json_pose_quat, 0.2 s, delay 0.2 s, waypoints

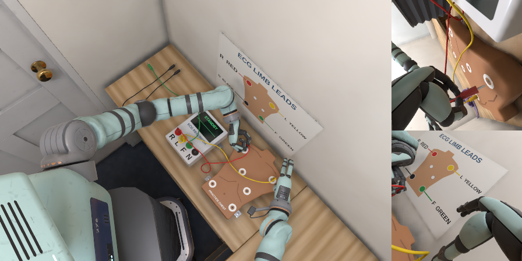R 605 86 147, 36 53 -77, 43 64 64, 81, tips 13 -10 103, 18 89 104, 3 90 105. L 538 213 97, 68 -55 -48, 63 78 -1, 0, tips 14 -30 91, 16 -44 92, 6 -37 53. Base. Camera 317 -25 1056, 5 34 -94, 97 -23 -3
{"right": {"position": [0.605, 0.086, 0.147], "rotation": [0.100, 0.274, 0.899, 0.327], "gripper": 0.081, "thumb": [0.013, -0.010, 0.103], "index": [0.018, 0.089, 0.104], "middle": [0.003, 0.090, 0.105]}, "left": {"position": [0.538, 0.213, 0.097], "rotation": [0.479, 0.285, 0.812, -0.172], "gripper": 0.000, "thumb": [0.014, -0.030, 0.091], "index": [0.016, -0.044, 0.092], "middle": [0.006, -0.037, 0.053]}, "base": [0.000, 0.000, 0.000]}

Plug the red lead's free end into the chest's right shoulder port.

{"right": {"position": [0.604, 0.086, 0.147], "rotation": [0.100, 0.273, 0.900, 0.325]}, "left": {"position": [0.541, 0.208, 0.090], "rotation": [0.490, 0.239, 0.805, -0.235], "thumb": [0.015, -0.034, 0.088], "index": [0.017, -0.038, 0.090]}}
